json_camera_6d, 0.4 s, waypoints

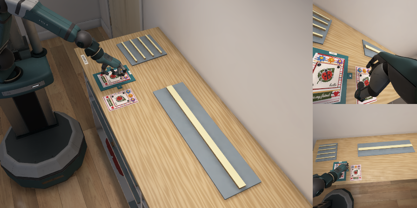R -204 -135 1462, 0 68 73, 99 12 -11, 32, tips 16 15 108, 15 80 109, 7 43 75. Base. Camera 1063, 0 -68 -73
{"arm": {"position": [-0.204, -0.135, 1.462], "rotation": [0.162, -0.718, 0.676, 0.987, 0.121, -0.108], "gripper": 0.032, "thumb": [0.016, 0.015, 0.108], "index": [0.015, 0.080, 0.109], "middle": [0.007, 0.043, 0.075]}, "base": [0.000, 0.000, 0.000]}

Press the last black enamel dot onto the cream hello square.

{"done": true}
